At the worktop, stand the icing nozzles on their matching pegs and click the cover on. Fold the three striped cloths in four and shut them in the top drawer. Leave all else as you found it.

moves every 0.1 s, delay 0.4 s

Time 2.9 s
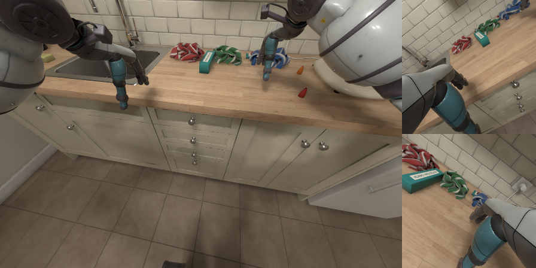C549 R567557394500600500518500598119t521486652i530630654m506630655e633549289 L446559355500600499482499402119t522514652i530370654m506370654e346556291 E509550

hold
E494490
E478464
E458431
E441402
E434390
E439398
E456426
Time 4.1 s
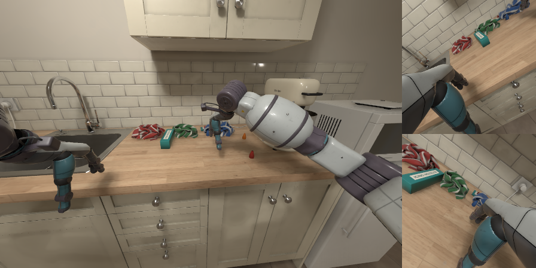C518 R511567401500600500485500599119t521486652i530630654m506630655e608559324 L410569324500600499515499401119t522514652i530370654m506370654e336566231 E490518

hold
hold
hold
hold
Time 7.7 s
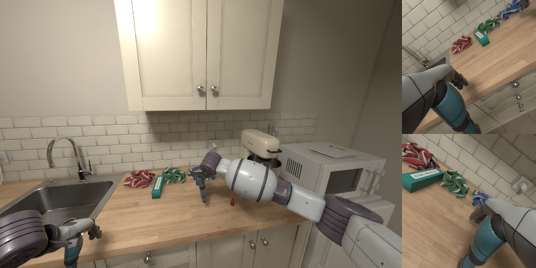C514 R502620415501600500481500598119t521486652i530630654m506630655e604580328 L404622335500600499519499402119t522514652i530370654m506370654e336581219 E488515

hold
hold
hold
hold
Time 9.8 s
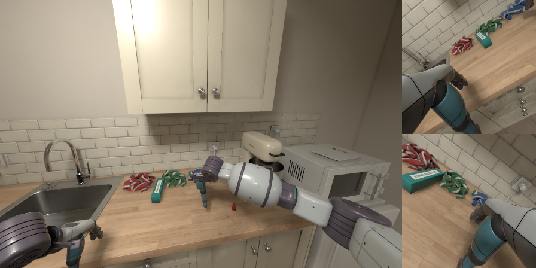C514 R503622408500600501481499598119t521486652i530630654m506630655e609581326 L404624336500600499519499402119t522514652i530370654m506370654e336582221 E488515

R503500485 B514500500
R503500485 B515500500
R503500485 B516500500
R503500485 B516500500
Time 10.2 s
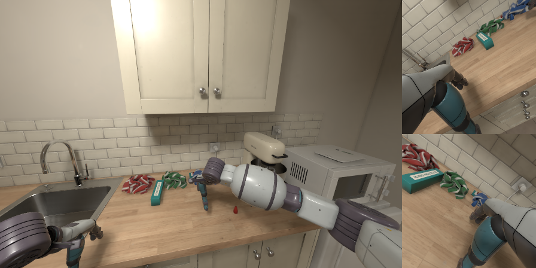C514 R504622403500600501481499598119t521486652i530630654m506630655e612582325 L404624336500600499519499402119t522514652i530370654m506370654e336582221 E488515

R503500485 B516500500
R503500484 B517500500
R504499484 B517500500
R504501484 B517500500
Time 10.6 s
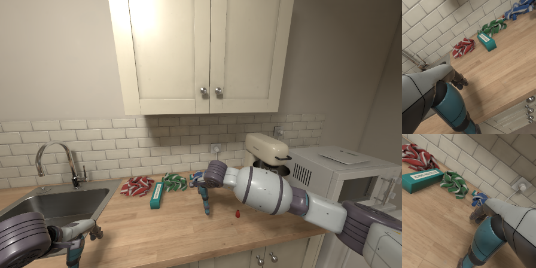C514 R506622397500600501481499598119t521486652i530630654m506630655e615582323 L404624336500600499519499402119t522514652i530370654m506370654e336582221 E488515

R504501483 B517500500
R504500483 B518500500
R503499483 B518500500
R503500483 B518500500
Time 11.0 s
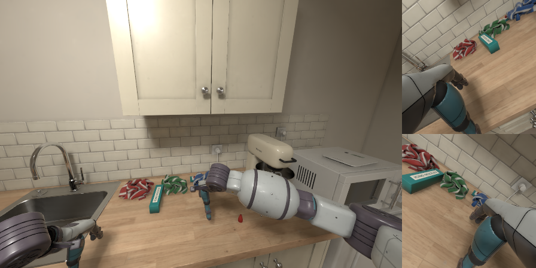C514 R507622390500600501481499598119t521486652i530630654m506630655e619582320 L404624336500600499519499402119t522514652i530370654m506370654e336582221 E488515

R503500483 B518500500
R504500483 B518500499
R504500483 B518500500
R504500483 B517500500
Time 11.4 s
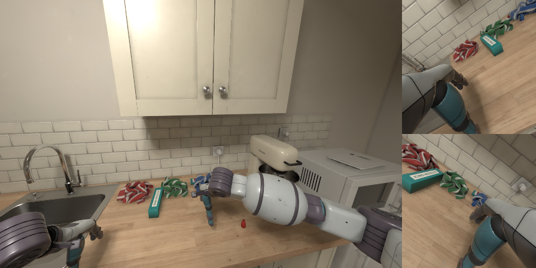C514 R508622383500600501481499598119t521486652i530630654m506630655e622582318 L404624336500600499519499402119t522514652i530370654m506370654e336582221 E488515

R503500483 B517500500
R504500483 B517500500
R504500483 B517500500
R503500484 B517500500
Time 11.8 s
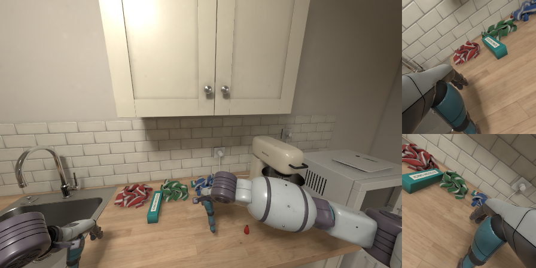C514 R510622375500600501481499598119t521486652i530630654m506630655e625582315 L403624336500600499519499402119t522514652i530370654m506370654e336582221 E488515

R503500485 B517500500
R503500485 B516500500
R503500485 B515500500
R503500485 B514500500
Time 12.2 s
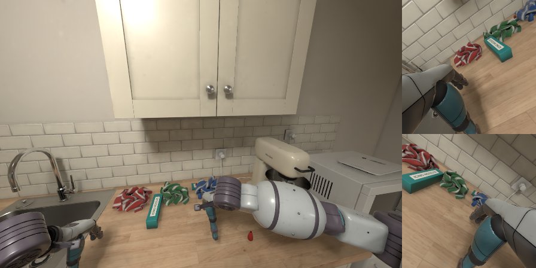C514 R511622368500600501481499598119t521486652i530630654m506630655e628582313 L404624336500600499519499402119t522514652i530370654m506370654e336582221 E488515

R503500486 B514500500
R503500487 B514500500
R503500488 B513500500
R503500489 B512500500
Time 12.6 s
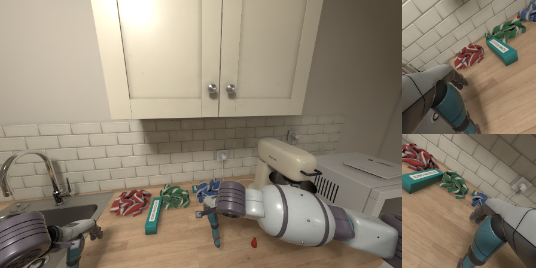C514 R513622362500600501481499598119t521486652i530630654m506630655e630582311 L404624336500600499519499402119t522514652i530370654m506370654e336582220 E488515

R502500489 B512500500
R502499489 B511500500
R502500490 B510500500
R502500491 B509500500
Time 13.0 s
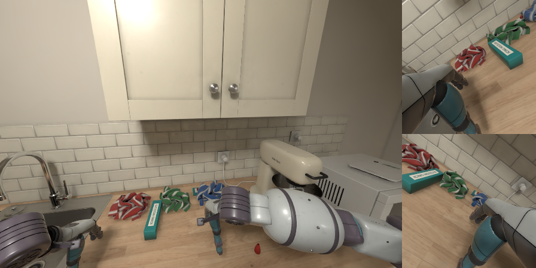C514 R514622356500600501481499598119t521486652i530630654m506630655e632582309 L404624336500600499519499402119t522514652i530370654m506370654e336582220 E488515

R502500492 B508500500
R501500492 B507500500
R501500493 B507500500
R501500495 B506500500
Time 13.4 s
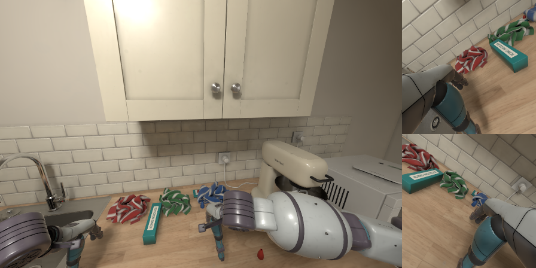C514 R515622352500600501481499598119t521486652i530630654m506630655e634582308 L404624336500600499519499402119t522514652i530370654m506370654e336582220 E488515

R501500496 B505500500
R501500496 B504500500
R501500497 B503500500
R501500498
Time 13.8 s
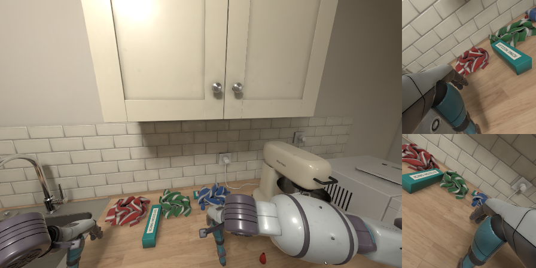C514 R515622349500600501481499598119t521486652i530630654m506630655e634582307 L404624336500600499519499402119t522514652i530370654m506370654e336582220 E488515

hold
hold
hold
hold
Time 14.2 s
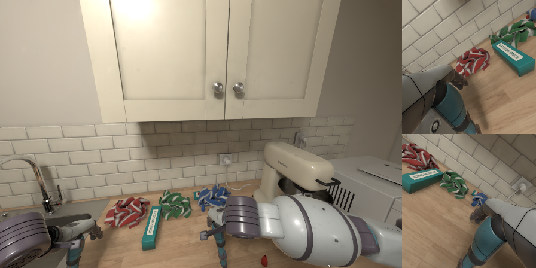C514 R516622348500600501481499598119t521486652i530630654m506630655e635582306 L404624336500600499519499402119t522514652i530370654m506370654e336582220 E488515

hold
E502511
E508536
E516568
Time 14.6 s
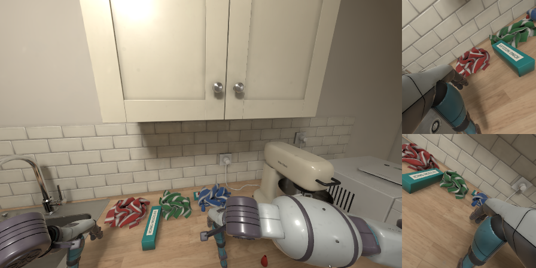C514 R516622348500600501481499598119t521486652i530630654m506630655e635582306 L404624336500600499519499402119t522514652i530370654m506370654e336582220 E488515

E522593
E523601
E520586
E513555
hold
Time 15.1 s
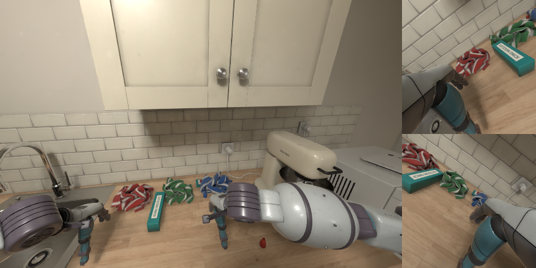C524 R520618348500600501485499599119t521486652i530630654m506630655e638578302 L408620341500600499515499401119t522514652i530370654m506370654e336579228 E490524

hold
hold
hold
hold
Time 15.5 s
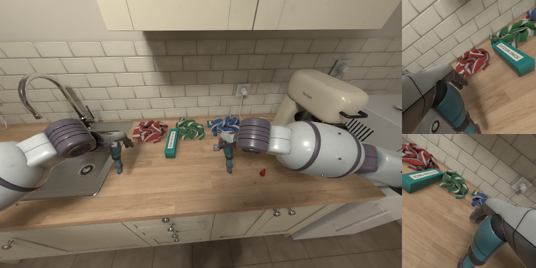C543 R530612350500600501494499600119t521486652i530630654m506630655e643572294 L418614352500600499507499400119t522514652i530370654m506370654e336572246 E495544

hold
L509494503500503500500t500498501i500502501m500502500
L519488506500506500500t500495501i500505501m500506500
L529481510500510500500t500492501i500508501m500509500
L536478513501512500500t500490501i500510500m500510500
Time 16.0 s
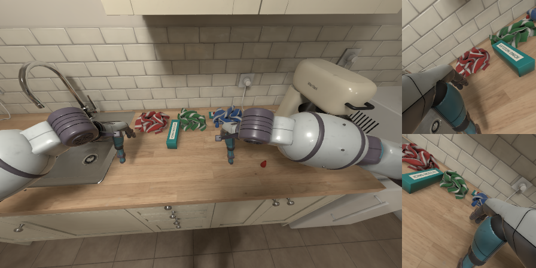C544 R531612350500600501494499600119t521486652i530630654m506630655e644571293 L418613353500600499506499400119t522514652i530370654m506370654e336572247 E495545

L540480515501513500500t500489500i500510500m500511500
L540485515500514500500t500489500i500510500m500511500
L539490515500515500500t499489500i500510500m500511500
L539494516500516500500t499489500i500511500m500511500e520507533
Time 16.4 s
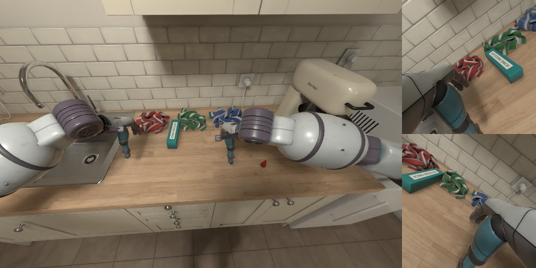C544 R531612350501600501494499600119t521486652i530630654m506630655e644571294 L429606356500600500493500400106t522506653i530379655m506378654e341576257 E495545

L539497517500517500500t500489500i500511500m500511500e520506532
L540497517500517500500t500490500i500511500m500511500
L540499517500517500500t500492500i500505500m500505500
L540498518500518499500t500498500i500505500m500505500
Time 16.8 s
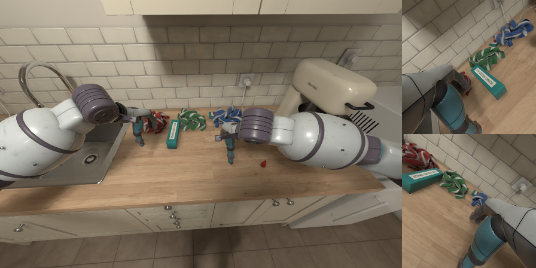C544 R531612350501600501494499600119t521486652i530630654m506630655e644571294 L446602363500600500472500404080t521492653i530392655m506392654e350581272 E495545

L539498518501518499500t500498500i500502500
L539498518501517499500t500498500i500503500m500502500
L539498519500517500500t501486498i500510499m500505499
L540499520500517500500t500499500i500501500m500501500
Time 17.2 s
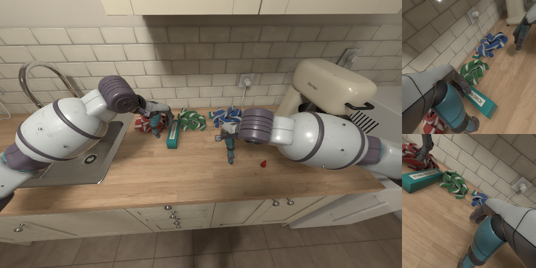C544 R531612350501600501494499600119t521486652i530630654m506630655e644571293 L463601370499600499448499415060t521482653i530402655m506401655e361583286 E495545

L540499521500517499500i500498500m500499500
L540500520500517499500
L539498521501517500500m500499500e534494529
L539499521501517500500e535493528
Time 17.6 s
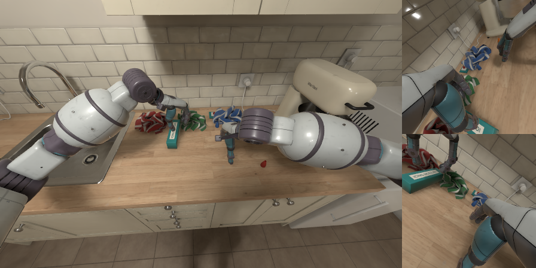C544 R531612350501600501494499600119t521486652i530630654m506630655e644571294 L478600376499600500430499428048t522476653i530408654m506405654e370584295 E495545

L537499520500516500500
L533500518500514499500
L525500515501511499500
L518500511501508500500
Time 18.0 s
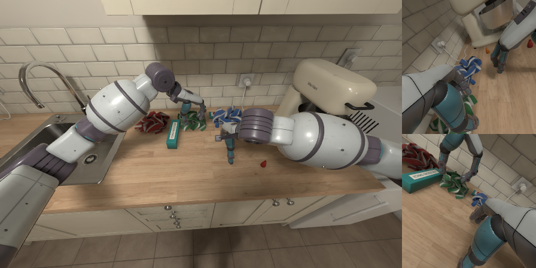C544 R531612350501600501494499600119t521486652i530630654m506630655e644571294 L497600386499600500413499451056t521480653i530404655m506404654e389583311 E495545

L509500505
hold
hold
hold
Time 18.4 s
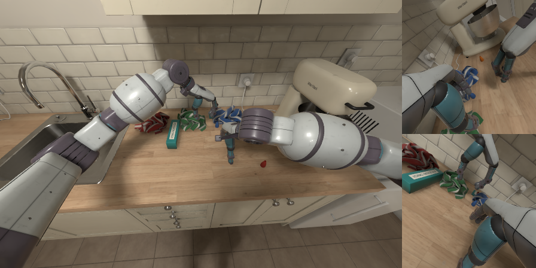C544 R531612350501600501494499600119t521486652i530630654m506630655e643571293 L509600392500600500406500467056t521480653i530404655m506404654e401581318 E495545

L507504504500504500500
L515509509500509500500
L523514514500513500500
L527517517500515500500
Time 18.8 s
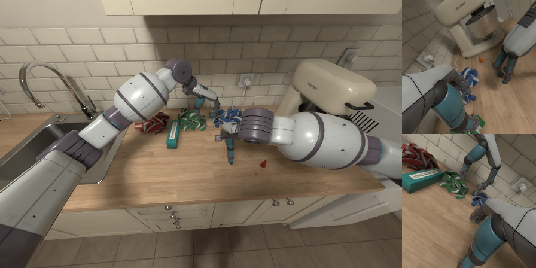C544 R531612350501600501494499600119t521486652i530630654m506630655e644571294 L509600392500600500405500467056t521480653i530404655m506404654e402581319 E495545

L528517516500515500500
L525515515500514500500
L519512512500511500500
L513509508500508500500
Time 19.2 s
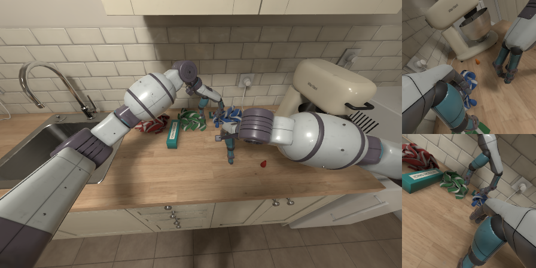C544 R531612350501600501494499600119t521486652i530630654m506630655e644571293 L518605397500600500401500484056t521480653i530404655m506404654e413581323 E495545

L506505504
L502501501501501500500
hold
hold
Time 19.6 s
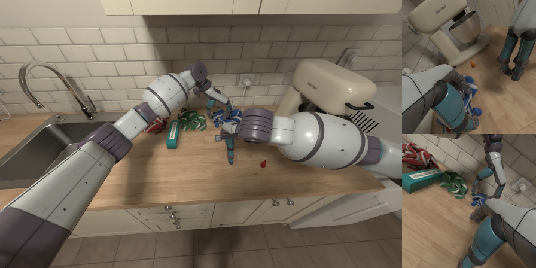C544 R531612350501600501494499600119t521486652i530630654m506630655e643571293 L526611402500600499400500501056t521480653i530404655m506404654e426579327 E495545

L499506501t500497500i500502500m500501500
L499512501t500498500i500501500m499500500
L499520501t501489498i500507499m500503499
L499523501t500499500i500501500m500501500
